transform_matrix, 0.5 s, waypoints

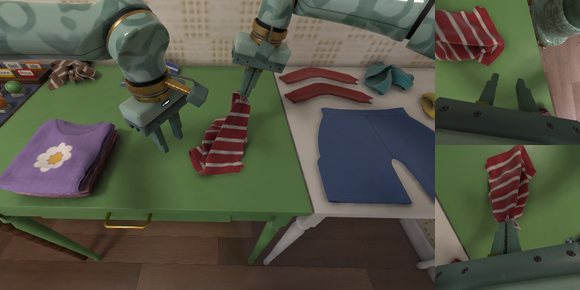R 617 -67 953, 0 23 -97, 0 97 23, 2. L 478 99 929, 0 -6 -100, -82 57 -4, 33. Base. Head 0 50. Camera 198 0 1247, 64 0 -77, 0 -100 0
right matrix: -1.000 0.000 -0.005 0.617 -0.001 0.974 0.226 -0.067 0.004 0.226 -0.974 0.953; gripper: 0.002
left matrix: -0.575 -0.818 0.004 0.478 -0.817 0.574 -0.058 0.099 0.046 -0.036 -0.998 0.929; gripper: 0.033
base: 0.000 0.000 0.000
head: 0.001 0.873

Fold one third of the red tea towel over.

right matrix: -1.000 -0.004 -0.002 0.646 -0.004 0.960 0.279 -0.077 0.000 0.279 -0.960 0.911; gripper: 0.000
left matrix: -0.287 -0.958 0.006 0.477 -0.953 0.285 -0.105 0.049 0.099 -0.036 -0.994 0.919
